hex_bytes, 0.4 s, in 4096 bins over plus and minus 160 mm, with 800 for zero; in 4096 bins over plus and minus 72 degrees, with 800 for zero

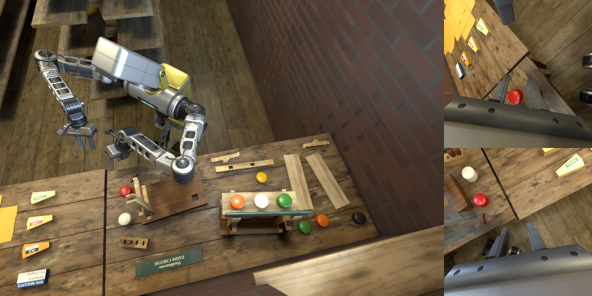R -588 925 442, -3 90 -44, -100 -1 6, 38. L -469 961 390, -55 81 -22, 56 55 62, 36. Base. Camera 1119, 4 90 43, 100 -4 0

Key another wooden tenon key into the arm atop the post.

800800800800800800A77749A2597B832608C00AC2800800800
